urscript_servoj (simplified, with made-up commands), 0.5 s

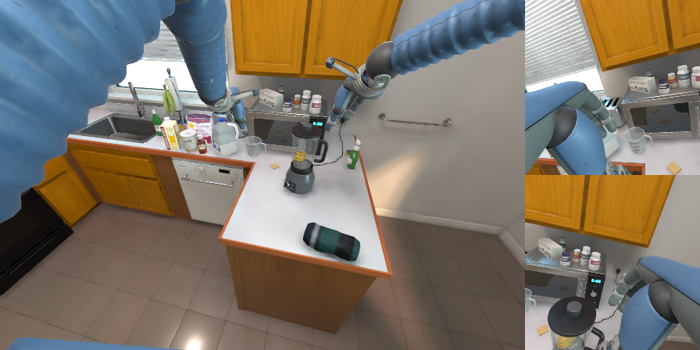R joints 136 21 30 93 -105 -33 111, 886 -227 459, 29 23 -93, 89 -43 17, 77, tips 26 23 198, 37 126 200, 7 126 200, -22 127 194. L joints 132 -24 -15 86 149 -13 -102, 943 142 408, 38 -20 -90, -90 -29 -32, 72, tips 27 -26 198, 37 -124 200, 7 -124 200, -22 -124 194. Torso joints 453. Camera 111 3 773, 78 5 -62, 6 -100 0
right: servoj([2.3764, 0.3744, 0.5211, 1.6157, -1.8271, -0.5787, 1.9403])
right: rq_move(127)
right: set_thumb([0.026, 0.023, 0.198])
right: set_index([0.037, 0.126, 0.200])
right: set_middle([0.007, 0.126, 0.200])
right: set_ring([-0.022, 0.127, 0.194])
left: servoj([2.2968, -0.4201, -0.2582, 1.4964, 2.5982, -0.2262, -1.7814])
left: rq_move(136)
left: set_thumb([0.027, -0.026, 0.198])
left: set_index([0.037, -0.124, 0.200])
left: set_middle([0.007, -0.124, 0.200])
left: set_ring([-0.022, -0.124, 0.194])
set_torso([0.453])

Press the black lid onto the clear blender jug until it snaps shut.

halt
